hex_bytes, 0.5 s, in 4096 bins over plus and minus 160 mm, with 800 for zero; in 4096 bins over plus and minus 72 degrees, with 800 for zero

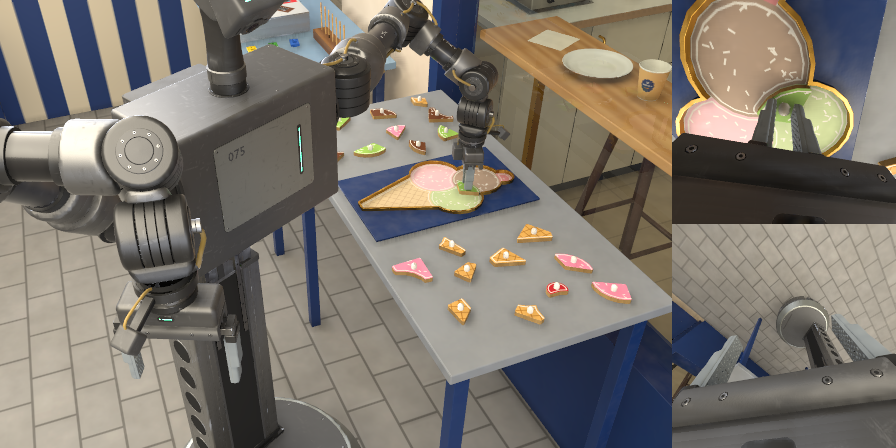R -199 659 584, 0 100 0, -100 0 7, 110. L 316 1059 1560, 0 100 0, 1 0 -100, 20. Base. Camera 1945, -2 61 80, 100 3 0

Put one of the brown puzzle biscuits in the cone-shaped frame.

8008008008008008000007E07CB6E08007FF7F2D25800800800
